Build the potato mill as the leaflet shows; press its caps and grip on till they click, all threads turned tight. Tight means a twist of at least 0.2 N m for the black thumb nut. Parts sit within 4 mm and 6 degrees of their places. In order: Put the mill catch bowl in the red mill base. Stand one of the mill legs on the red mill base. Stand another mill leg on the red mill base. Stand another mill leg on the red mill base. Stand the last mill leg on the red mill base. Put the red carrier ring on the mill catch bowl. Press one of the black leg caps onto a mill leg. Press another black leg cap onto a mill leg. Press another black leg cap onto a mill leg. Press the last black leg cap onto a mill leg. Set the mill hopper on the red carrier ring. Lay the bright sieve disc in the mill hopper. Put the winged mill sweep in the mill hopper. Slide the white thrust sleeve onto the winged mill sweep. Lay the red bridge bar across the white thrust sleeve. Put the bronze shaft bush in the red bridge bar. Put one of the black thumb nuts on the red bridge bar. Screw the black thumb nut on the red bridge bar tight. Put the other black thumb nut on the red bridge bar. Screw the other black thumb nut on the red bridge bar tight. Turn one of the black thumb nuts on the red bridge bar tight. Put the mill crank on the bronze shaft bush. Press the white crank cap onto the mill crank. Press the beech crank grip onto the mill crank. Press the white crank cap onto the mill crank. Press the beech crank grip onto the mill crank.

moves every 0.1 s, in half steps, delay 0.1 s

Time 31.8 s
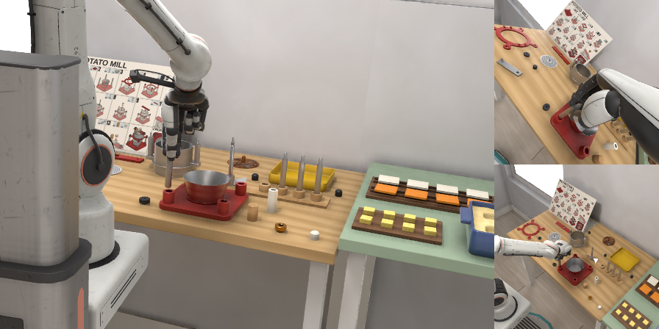C517 R464608621497600505489495599003t522554677i534581678m509576678r485561579l469560572e428495509

R500508500498500495500
R500510500
R500512500
R498512499
R499510497
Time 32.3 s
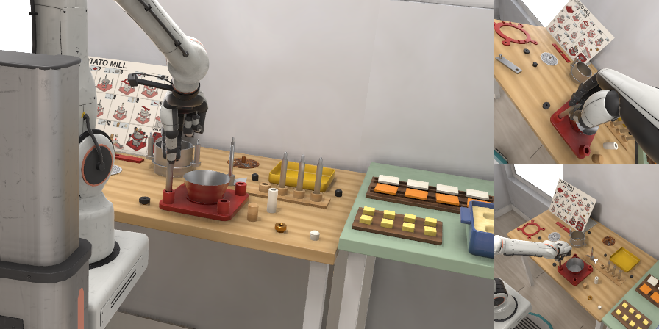C517 R465611622499600504489496599003t522554677i534581678m509576678r485561579l469560572e429495510

R501510498
R501510498
R500510500
R500510500
R500510500
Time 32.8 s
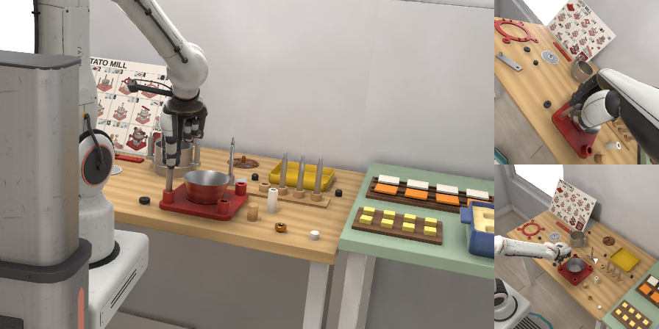C517 R464614621499600504489496599003t522554677i534581678m509576678r485561579l469560572e430495512

R501510498
R501510498
R500510500
R498510499
R499508497
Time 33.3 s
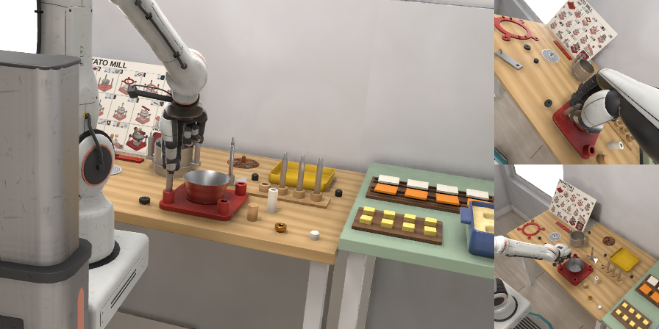C517 R465617622499600504489496599003t522554677i534581678m509576678r485561579l469560572e431495514

hold
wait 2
R500500500t501505498i499495498
Rt500501500i500499500m500499500
Rt500499500i500501500m500501500
Rt500498500i500502500m500502500
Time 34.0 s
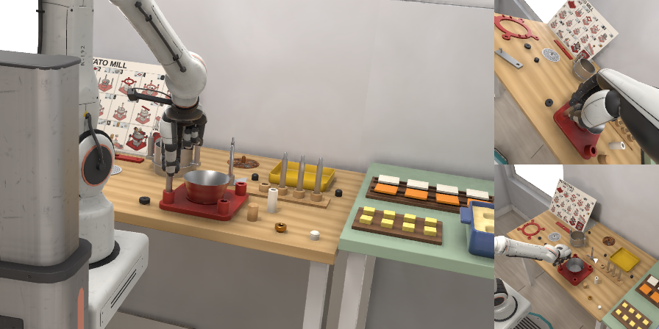C517 R464618621499600504489496599004t522553677i534582678m509576678r485561579l469560572e431495515

Rt500498500i499502500m500503500
Rt500497500i499502500m500504500
Rt500492500i499508499m500513500r500498505l501498505
Rt500493500i500507499l500498504
Ri500503500m500508500r500498510l501497508
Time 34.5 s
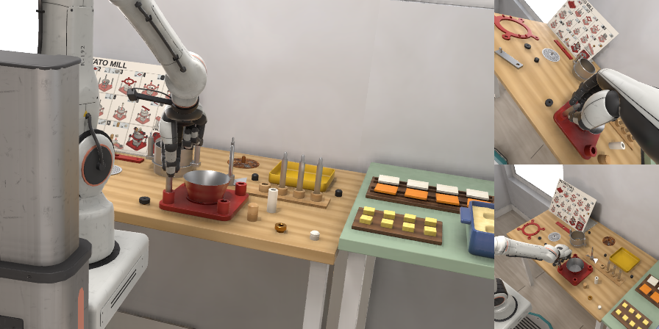C517 R464618621499600504489496599015t522548677i534587678m509582678r485560580l469559573e431495515

Rr500498507l500499505
Ri500498500r500500505l500500504
Rr500500503l501500502
Rr500500503l501500502
Rl501500502
